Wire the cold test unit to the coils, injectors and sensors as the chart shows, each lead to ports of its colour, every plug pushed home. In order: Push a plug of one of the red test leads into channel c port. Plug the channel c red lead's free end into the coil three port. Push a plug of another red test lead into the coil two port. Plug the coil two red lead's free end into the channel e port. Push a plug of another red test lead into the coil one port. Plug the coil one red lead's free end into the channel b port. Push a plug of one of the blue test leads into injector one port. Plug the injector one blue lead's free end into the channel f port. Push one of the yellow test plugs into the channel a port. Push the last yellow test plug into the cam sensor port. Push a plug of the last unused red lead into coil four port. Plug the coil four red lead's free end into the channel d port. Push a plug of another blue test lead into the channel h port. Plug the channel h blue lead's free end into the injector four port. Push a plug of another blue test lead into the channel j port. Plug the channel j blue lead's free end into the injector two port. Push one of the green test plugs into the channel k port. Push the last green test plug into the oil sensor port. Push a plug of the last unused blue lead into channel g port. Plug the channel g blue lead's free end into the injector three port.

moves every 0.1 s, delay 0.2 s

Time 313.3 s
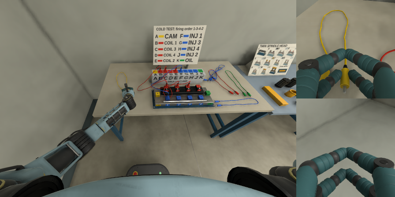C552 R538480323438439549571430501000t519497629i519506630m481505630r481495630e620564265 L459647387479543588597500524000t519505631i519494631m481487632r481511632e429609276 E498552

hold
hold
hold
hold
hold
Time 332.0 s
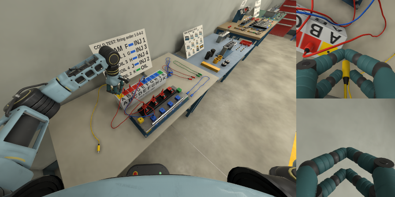C552 R538480323438439549571430501000t519497629i519506630m481505630r481495630e620564264 L452610358483598502466496406000t519504630i519493630m481489631r481513631e411565300 E498552

L501519509505499506500
L500516504
hold
L499504499
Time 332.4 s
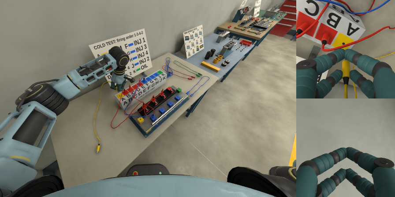C552 R538480323438439549571430501000t519497629i519506630m481505630r481495630e620564264 L452614363474596508468499405000t519504630i519493630m481489631r481513631e415566302 E498552

hold
hold
hold
hold
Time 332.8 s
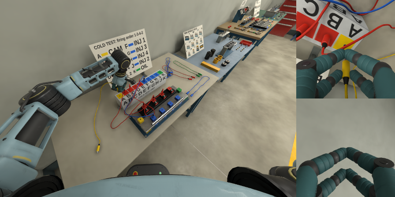C552 R538480323438439549571430501000t519497629i519506630m481505630r481495630e620564264 L452616363474596509467500405000t519504630i519493630m481489631r481513631e416567301 E498552

L499506501501498499500t500487493i500520488m500524487r500476488
L499513502502497499500t500479486i500532477m500536476r500464477
L499521502t500474481i500538469m500542467r500458468
L500525500t500474481i500538468m500542466
L499523499500499500500
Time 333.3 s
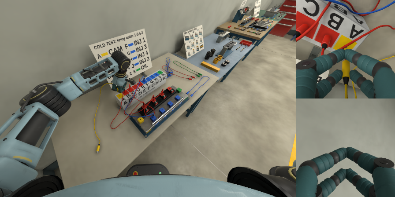C552 R538480323438439549571430501000t519497629i519506630m481505630r481495630e620564264 L452618364474596509470501405000t519503630i519494630m481489631r481513631e416568301 E498552

L499517498t500475482
L495510495
L492505492
L490502491
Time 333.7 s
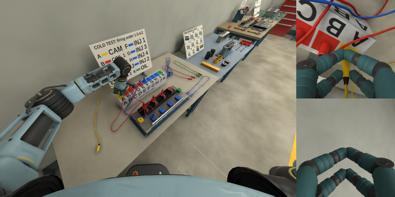C552 R538480323438439549571430501000t519497629i519506630m481505630r481495630e620564265 L452625364474596509471501404000t519503629i519494630m481490631r481512631e416571301 E498552

L492500492
L497500497
L503499502
L506499505
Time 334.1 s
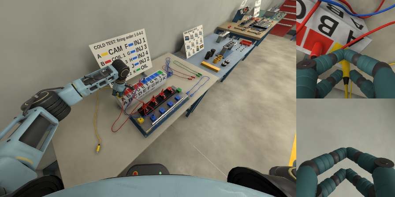C552 R538480323438439549571430501000t519497629i519506630m481505630r481495630e620564264 L450626362474596509471501404000t519503629i519494630m481490631r481512631e413572299 E498552

L507499506
L504501504
L502503502
hold
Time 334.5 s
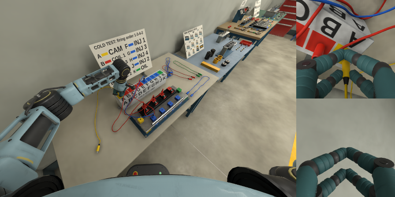C552 R538480323438439549571430501000t519497629i519506630m481505630r481495630e620564264 L452626364474596509471501404000t519503629i519494630m481490631r481512631e416571300 E498552

hold
hold
hold
L500502499
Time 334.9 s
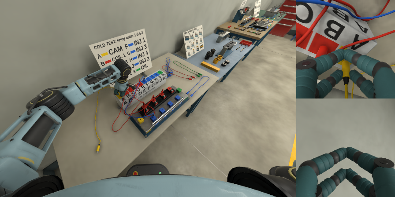C552 R538480323438439549571430501000t519497629i519506630m481505630r481495630e620564265 L452627364474596509471501404000t519503629i519494630m481490631r481512631e417572301 E498552

L500505498
L501507498
L501510498
L501512498
L500513499r500458468
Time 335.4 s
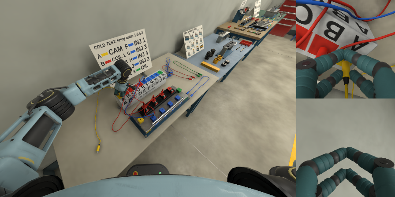C552 R538480323438439549571430501000t519497629i519506630m481505630r481495630e620564265 L453628364474596510471502404000t519503629i519494630m481490631r481512631e417572301 E498552

L499512499
hold
hold
hold
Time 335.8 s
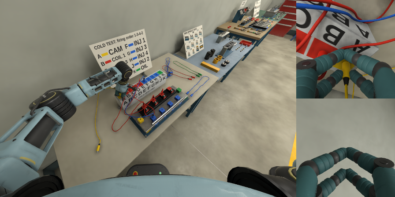C552 R538480323438438549571430501000t519497629i519506630m481505630r481495630e620564265 L453630365473596510471502404000t519503629i519494630m481490631r481512631e417573301 E498552

L499501499e498497500
L498496499
L498495499
hold
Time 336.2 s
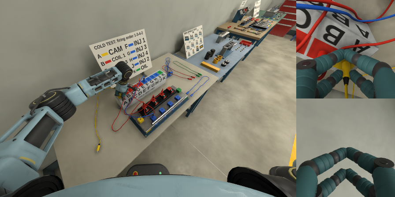C552 R538480323438439549571430501000t519497629i519506630m481505630r481495630e620564265 L453629364473596509471501404000t519503629i519494630m481490631r481512631e417572301 E498552

hold
hold
hold
hold
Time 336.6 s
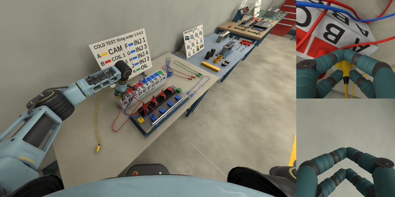C552 R538479323438439549571430501000t519497629i519506630m481505630r481495630e620563264 L453629364474596509471501404000t519503629i519494630m481490631r481513631e417572300 E498552

Lt500478485i500534473m500538471r500461472
L500497498t500494494i500517488m500521487r500478487
Lt500513501i500493499m500497498r500501498
Lt500519502i500483501m500488500r500510500
Li500479503m500487500r500512500
Li500480503m500488501
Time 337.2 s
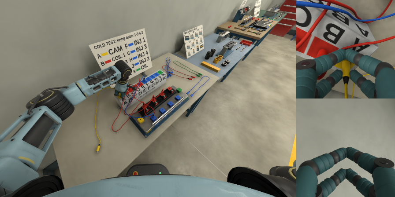C552 R538480323438439549571430501000t519497629i519506630m481505630r481495630e620563264 L453629363474596509471501404000t519509629i519493628m481487630r481514630e417571300 E498552

R499500499 Li500485501m500495500r500504500
Li500489501m500499500
L503495498m500501500
L510485496i500496500
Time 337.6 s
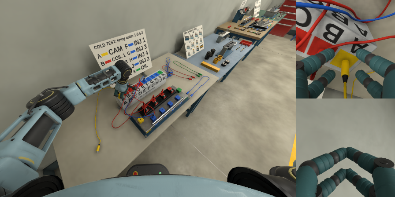C552 R538480323438439549571430501000t519497629i519506630m481505630r481495630e620564265 L453628364474596509470501404032t519522631i519474631m481476631r481524631e417571301 E498552

L519472492i500499500
L529461489i500501500
L534455486i500502500
L535452485498501500500i500505500e519477510
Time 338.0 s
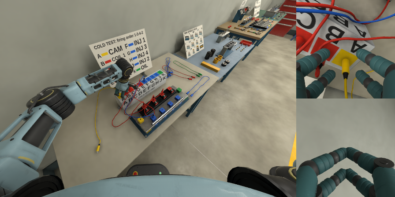C552 R538480323438439549571430501000t519497629i519506630m481505630r481495630e620564264 L458621362474596509471501404036t519523631i519470631m481477631r481524631e419569302 E498552

L529458483495502501500i500506500e520471511
L520468481491503502500e517470509
L508482479486504503500e513475506
L497494478481506504500e510478504
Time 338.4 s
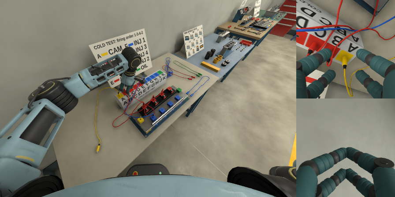C552 R538480323438438549571430501000t519497629i519506630m481505630r481495630e620564264 L468608357473596507469499405031t519523631i519475631m481477631r481524631e424561305 E498552

L489502477478507504500e509482504
L486505476476507503500e506484502
L485507475476507502500e504488501
L484507475476507501500e504490502
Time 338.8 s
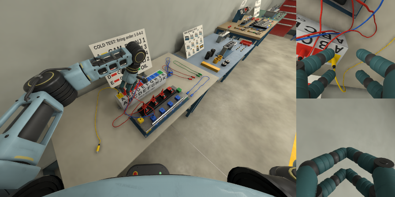C552 R538480323438439549571430501000t519497629i519506630m481505630r481495630e620564265 L468606350469594489463477410030t519523631i519477631m481477631r481524631e426554306 E498552

L483508474476507500500e504493502
Re500500500 L483508474476507499500e504493501
L483510473476507498500e504495501
L482510473476507497500e502495500
